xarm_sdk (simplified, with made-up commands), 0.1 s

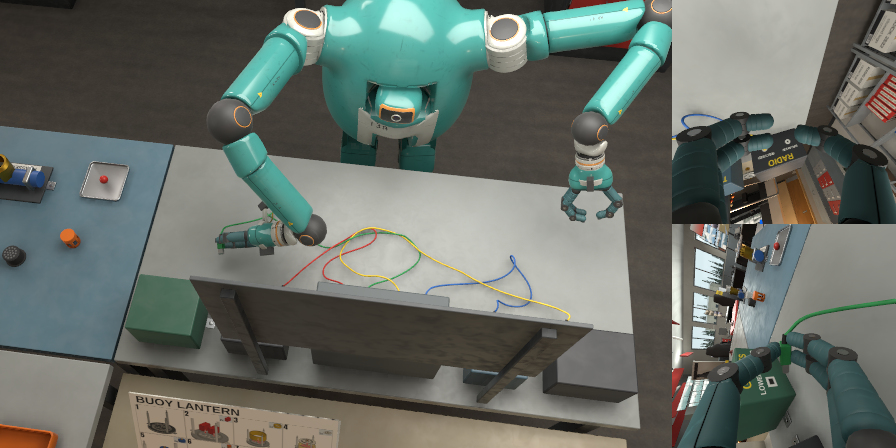R 455 -409 88, -6 -90 -42, -36 41 -84, 5, tips 0 -11 145, 12 10 147, -12 13 147. L 392 449 141, 48 25 -84, 13 93 34, 20, tips 0 19 130, 12 -18 131, -12 -18 131. Base. Camera 1082 -109 1469, -44 -2 -90, -4 100 -1
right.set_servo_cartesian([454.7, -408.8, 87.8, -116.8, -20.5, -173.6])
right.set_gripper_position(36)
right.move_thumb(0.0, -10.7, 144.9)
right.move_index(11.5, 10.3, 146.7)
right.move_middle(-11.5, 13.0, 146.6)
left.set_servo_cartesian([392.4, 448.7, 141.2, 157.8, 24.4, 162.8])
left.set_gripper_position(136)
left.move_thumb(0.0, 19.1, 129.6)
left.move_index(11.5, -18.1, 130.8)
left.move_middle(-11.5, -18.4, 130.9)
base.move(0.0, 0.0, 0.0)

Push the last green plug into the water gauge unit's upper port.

right.set_servo_cartesian([472.5, -464.8, 84.9, -108.8, -13.7, -178.4])
right.set_gripper_position(0)
right.move_thumb(0.0, 9.3, 134.6)
right.move_index(11.5, -6.1, 139.1)
right.move_middle(-11.5, -5.0, 138.6)
left.set_servo_cartesian([392.5, 448.6, 140.6, 157.9, 24.3, 162.8])
left.set_gripper_position(139)
left.move_thumb(0.0, 19.9, 129.3)
left.move_index(11.5, -18.8, 130.8)
left.move_middle(-11.5, -19.1, 130.8)
base.move(0.2, -0.1, 0.0)
